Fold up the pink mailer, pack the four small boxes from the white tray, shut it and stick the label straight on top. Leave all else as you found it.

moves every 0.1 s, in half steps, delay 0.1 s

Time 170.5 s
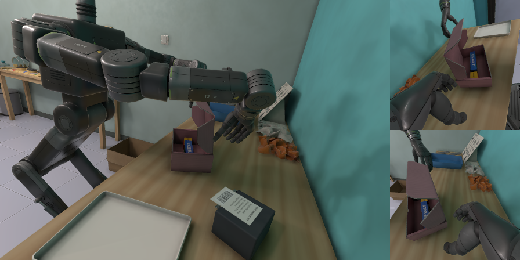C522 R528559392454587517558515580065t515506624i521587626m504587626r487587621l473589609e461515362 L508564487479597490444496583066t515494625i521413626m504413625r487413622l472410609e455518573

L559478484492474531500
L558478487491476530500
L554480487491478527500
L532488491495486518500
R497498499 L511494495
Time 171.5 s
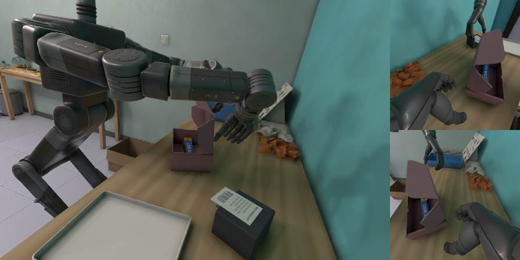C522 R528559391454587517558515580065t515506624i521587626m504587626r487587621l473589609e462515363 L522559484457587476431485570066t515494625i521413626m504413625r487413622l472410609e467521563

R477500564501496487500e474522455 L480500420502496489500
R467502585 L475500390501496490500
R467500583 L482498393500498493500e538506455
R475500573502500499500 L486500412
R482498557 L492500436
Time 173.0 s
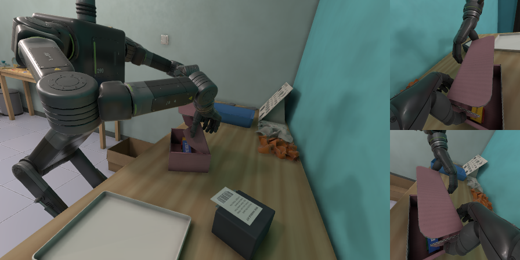C522 R510566414489598519558491581065t515506624i521588625m504587626r487587621l473589609e443528340 L506566455493597478428510569065t515493624i521412625m504414625r488415622l473414609e471526557

R456544495505500459500 L456544495505500459500t500496500i500504500
R463544498502498463500 L463546495504500462500t501500500i500502500e478542502
R476532499501498476500t501502500i501498500 L476532499503500475500t501501500i500501500m500499500
Lt501502500
Rt501503501i501498500
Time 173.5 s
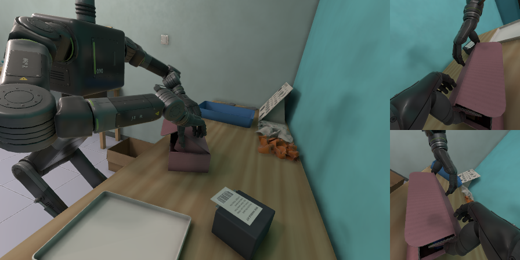C522 R503575413516596522553472580066t515506624i521588626m504587626r487587621l473589609e427535330 L499574454521596480433528569063t514492624i521414625m504415625r488418622l473416609e465534559

Ri500497500 Lt501501500i500500501
Ri500497500 L500502500
hold
Rt500503500m500499500r500495500l500496500
Rt500507499i500496500m500498499r500494500l500494500 Lt502497500i500502499
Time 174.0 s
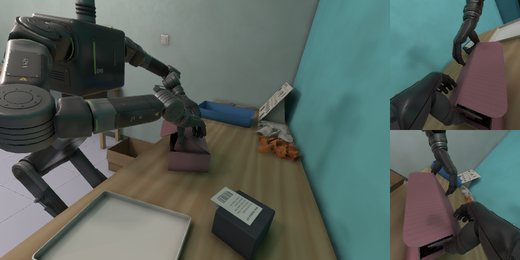C522 R503575413516596522553472581065t516506625i521587625m504587626r487587621l473589609e426535330 L499575454521596481433528569066t514494624i521413626m504414625r488418622l473416609e465535559

R503492498500502507500 L504492502500500507500t502495501m500501500
R509474492498502520500i500495500m500498500r500497500l500498500 L508476509500500522500t502495500i500503500r500501500l500501500
R521458489495500534500t500506500i500493500m500497500r500497500l500497500 L519460514498500534500m500502500l500502500
R536454489495500541500t500504500m500497500r500496500l500497500 L531454518497500540500t500499500
R547454491495500541500m500497500r500496500l500496500 L543456520497502540500i500503500r500502500l500502500
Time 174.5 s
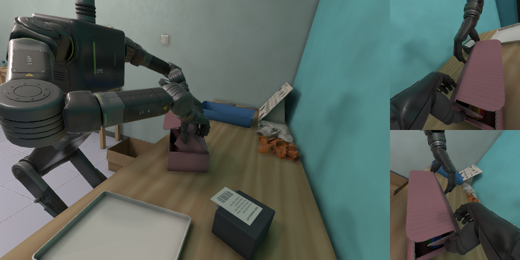C522 R505570412502598521556482581057t515512624i521584625m504583625r487580621l473582609e430533332 L501571456506598480430518569061t515490624i521414626m504415625r488419622l473418609e466530560

R552454493495502541500m500498500r500497500 L551458520497504540500t500499500m500501500
R542446492491506534500i500498500m500498500r500497500l500497500 L552464519499512532500t500503500i500497500m500497500r500493500l500492500
R522432493482514523500t500496500i500505500m500505500r500510500l499505501e547436525 L548476516503522519500i500497500l500492500
R501444494480512510500t500494500i500506500m500506500l500511500 L530488509503522508500
R493470497489508502500t500494500l500509499
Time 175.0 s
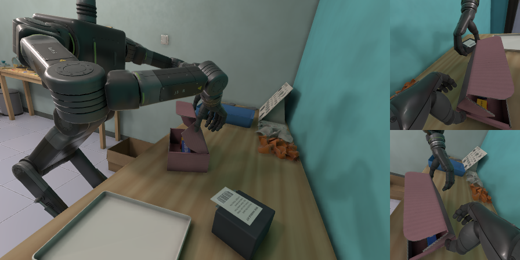C522 R513558410476596514563505577056t515512624i521583625m504583625r487581622l472582610e446523341 L512563460480596481434501575064t515493625i521414626m504414625r488414622l472411609e471522559

Rl500504499 L497498499
Ri500501500
Rl500501500
R499496498 L500498500500502500500
R499490498497502502500 L502498499500504500500
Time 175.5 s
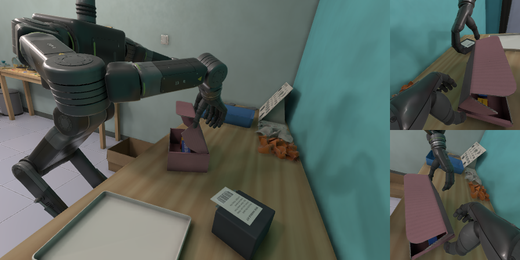C522 R513556410476596512565507576064t515507624i521586625m504586625r487587621l472590609e447519341 L513563461479596482437501577065t515493625i521413626m504413625r488413622l473411609e472521558

R497474495491506501500 L507498500501510497500
R491450494481514500500 L517500504504522495500
R485434498476524499500 L527502504505532492500
R479434508474530500500 L532506498505538492500
R479454523479534497500 L533514488502540492500
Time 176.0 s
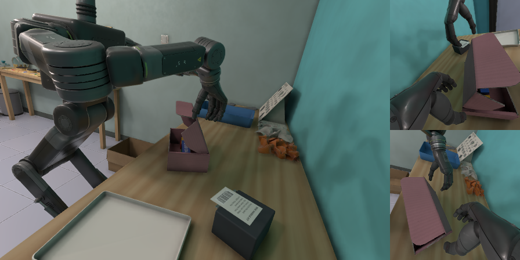C522 R511547409476597503573516567064t515507624i521587625m504586625r487587621l473589609e448512341 L517564461480597487450501587065t515493625i521413626m504413625r488413622l473411609e473522555

R480474536486536493500 L535522473500540493500
R480490546491538489500 L535530459500540493500
R477494550494538487500 L537536446498538494500
R475496554494538487500e517478520 L535546435496538493500
R474496552494538487500e521478525 L530560428496534493500
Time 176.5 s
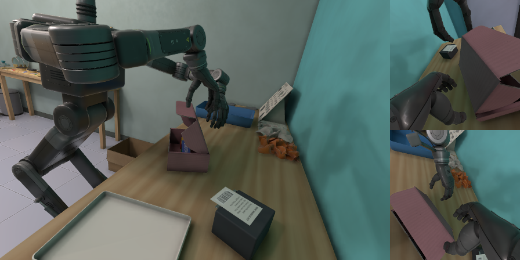C522 R507542418483599499590516540064t515507624i521587625m504586625r487587621l473589609e450505343 L526571453481598493480503598065t515493625i521413626m504413625r488413622l473411609e481526541

R480500553494538487500e528482537 L518574427497526495500
R491502556496540490500e536484553 L504584431498516497500
R498506549498536494500 L492578443
R501504531 L493548467
R498502511499508498500
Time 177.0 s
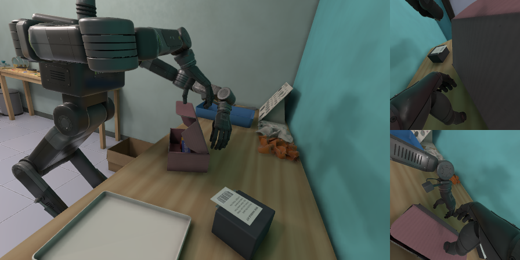C522 R505543430491600499599509510064t515507624i521587625m504586625r487587621l473589609e457500352 L529588438482598494497506600065t515493625i521413626m504413625r488413622l473411609e486535520

R498498501
R497498499
hold
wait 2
R497500499
hold
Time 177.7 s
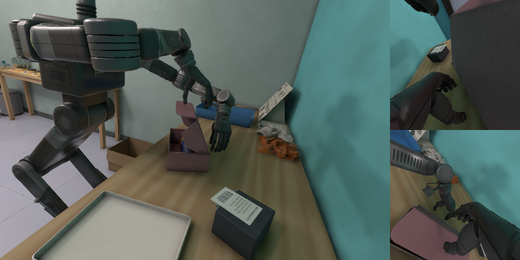C522 R505543431491600499599509509064t515507624i521587625m504586625r487587621l473589609e458500354 L529589437483598494496506600065t515493625i521413626m504413625r488413622l473411609e486536519

hold
L497498499
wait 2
R487510501501500497500 L491498501
R474528500501500494500 L483498499
R471546499501500494500 L477498501
R477554498 L476496499
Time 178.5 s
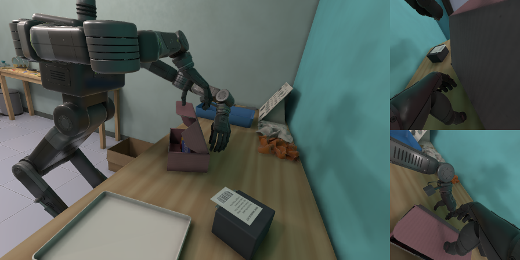C522 R503546431493600499599507509064t515507624i521587625m504586625r487587621l473589609e457502353 L528589437483598494496506600065t515493625i521413626m504413625r488413622l473411609e485536520

R489558498500500500500 L483496499
R497560499500500504500t499500500 L490498499
R503562501500500507500
R503562501498500508500e503526508
R494556499500500496500t500504500
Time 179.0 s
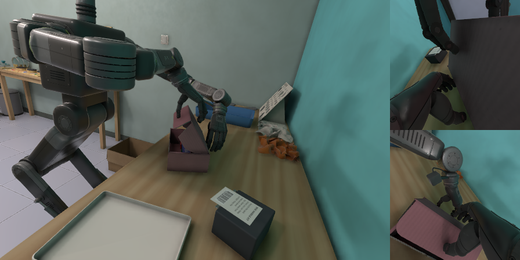C522 R500560431492600499599508509067t515504624i521587625m504586625r487587621l473589609e457510352 L524589437483598494496506600065t515493625i521413626m504413625r488413622l473411609e485537523

R482544497502500477500t500505501
R472536497503500465500t500507501
R469532496505500459500t500508501 L497498499
R476522496504500469500
R487510499t500508500
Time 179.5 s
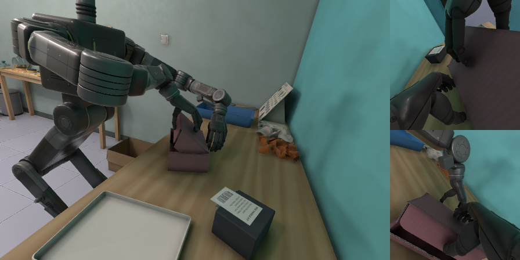C522 R497571430508600500599492509067t515504624i521587625m504586625r487587621l473589609e454518350 L524589437483598494496506600065t515493625i520413626m504413625r488413622l473411609e484537522

hold
R500500500499500498500t500507500
Li501500500
R502498499
R499502498500500493500
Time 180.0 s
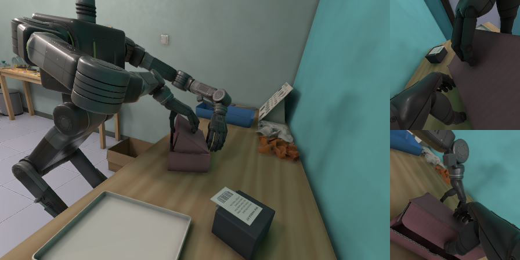C522 R496572430514599501599486509064t515507624i521587625m504586625r487587621l473589609e453520349 L525589437483598494496506600065t515493625i520413626m504413625r488413622l473411609e485537522

R492510495503500482500 Li502500500
R482518495503502475500e487528491
R480522494502502477500t499505500
R482516497501500490500
R486508497499500510500t499503500
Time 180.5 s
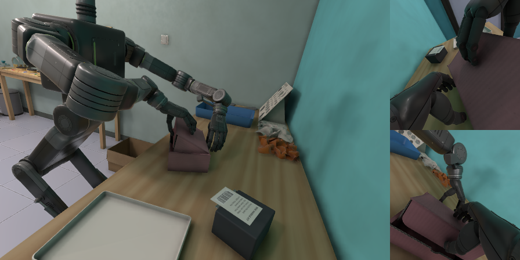C522 R494575430526597502596474509063t515509624i521587625m504587625r487587621l473589609e451524348 L525589437483598494496506600066t515494625i521413625m504413625r488413622l473411609e485537522

R489500498497500528500t499502500 L497498499500500500500
R493500497497500540500 Li501500499
R494506499496500543500i500497500
R494512499496500543500t500501500i500497500m499495501
R496516500497500540500i500497500e514482515
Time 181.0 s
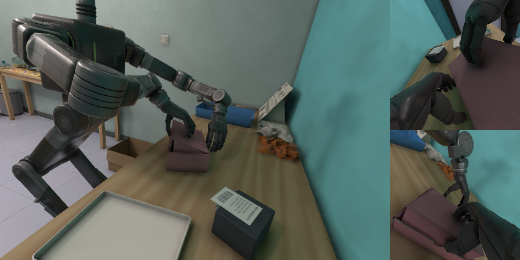C522 R491576429507600501599493509064t514509624i521588625m504590625r487587621l473589609e452522348 L524589437483598494496506600066t515494625i522413625m504413625r488413622l473411609e485537522

R496518500497500533500i500499500m499494501 Li499500501
R498516501499500524500t500499500i500501500
R497516499t500498500m500498500
R497512499499500506500
Rt501498500m501501500
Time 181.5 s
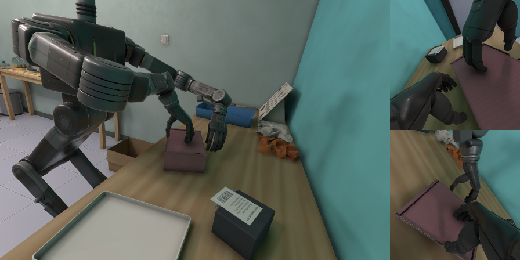C522 R490580429484599499598516509061t514509624i521585625m503584625r487587621l473589609e454520351 L524589437483598494496506600066t515494625i521413625m504413625r488413622l473411609e485537522

hold
Ri500502501m501502500
hold
R496508498t500502500i500498501m500498500r500498500l500499500 L498496501t500499500i500501500m500502500r500501500l500503500
R499484487499502498500t500507500i500492500m500492500r500492500l500494500 L504474514502494499500t500494500i500507500m500507500r500507500l500508500
R502454470498504489500t500512500i500489500m500488500r500488500l500489500 L512446533503488498500t500489500i500512500m500512500r500512500l500513500e505466537
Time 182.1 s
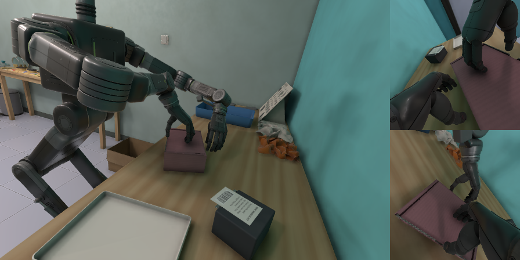C522 R490580430484599499598516509063t515507624i521585626m504585625r487587621l473589609e454520351 L524589437483598494496506600065t515493625i521413625m504413625r488413622l473412609e484537522

R511448450497508476500t500512500i500489500m500488500r500488500l500489500 L506430558505480497500t500489500i500512500m500512500r500512500l500512500e496456569
R514468432496512467500t500511500i500488500m500489500r500488500l500489500 L487432577506472498500t500490500i500511500m500511500r500511500l500505500e482456595
R514494422495512463500t500510500i500494500m500495500r500495500l500490500 L466444588507472496500t500491500i500506500m500505500r500506500l500504500
R517504418494512461500t500499500i500498500m500499500r500495500l500496500 L454452588506478494500t500497500i500504500m500503500r500504500
R519506419493512459500t500509498i500493498m500496499l500497500e447514451 L439468575505496490500i500501500
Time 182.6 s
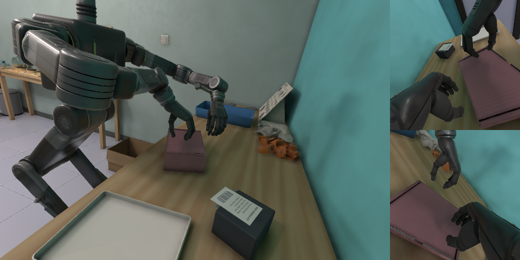C522 R494574417503600497600497502030t515523625i521569626m504568625r487570621l473572609e448517342 L524576451486599495479502598035t515479625i521429626m504429625r488429622l473426609e482528539

R519506419495514458500t500503500i500498500m500498500e446516456 L426484559505514485500t500496499i500503499m500502499
R519506419496514460500t500508498i500496499m500498499e445518459 L420498542504526483500t500498500i499500500m500501500
R520508416496514460500t500498501i500502501m500500501e442524461 L422504533504530483500
R519508419496512460500t500499500e444526467 L444504519504522491500i500499500
R520508421495512458500e447524472 L472500508502512496500
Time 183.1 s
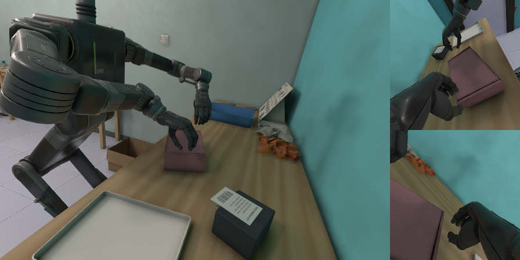C522 R500575398534593490593465492021t515530623i521565625m504566625r487567621l473569609e434521331 L508573465498600499488501599030t515476625i521431625m504431625r488430622l473428609e471524557

R520508421493512459500
R522510419494512461500
R522510419496514460500 L499500498500500500500
R520510421495514458500
R520508421495514458500e479522497
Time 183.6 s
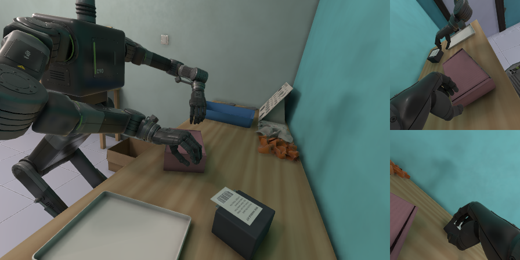C522 R507577378561577482576436486023t515528624i521567626m504566626r487567621l473569609e422527325 L504573466500600500494500600030t515476625i521431625m504431625r488430622l473428609e470524559

R525510420493512459500 L500498500
R539526428496510467500
R553548438496508474500
R544542460498504485500
R523522483
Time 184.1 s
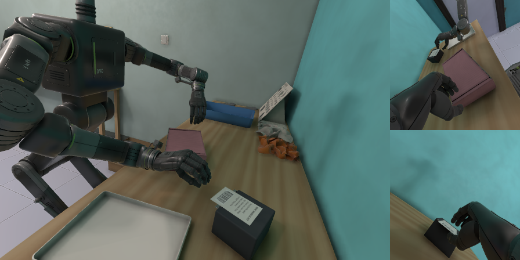C522 R515582360579555473553417483023t515528624i521567626m504566626r487567621l473569609e421534327 L504573466500600500494500600030t515476625i521431625m504431625r488430622l473428609e470524559

hold
hold
hold
hold
hold
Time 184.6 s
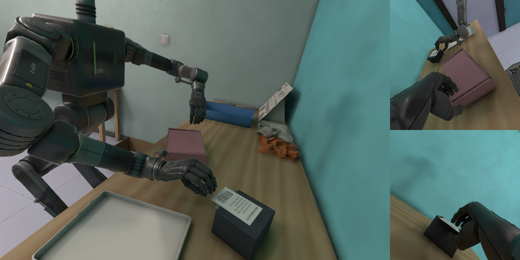C522 R518585358580553472550415483023t515528624i521567626m504566626r487567621l473569609e422536328 L505573466500600500494500600030t515476625i521431625m504431625r488430622l473428609e470524559

L498498501
R500496500
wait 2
R498498501 L498500501
hold
R506498498
R524498489e515494505
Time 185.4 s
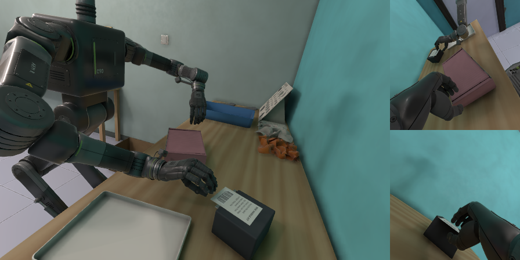C522 R519585358580553472550415483023t515528624i521567626m504566626r487567621l473569609e422536328 L505573466500600500494500600030t515476625i521431625m504431625r488430622l473428609e470524559

R541498483e523494509
R548498482e524496511
R538498485e518498510
R521498492
R505498497
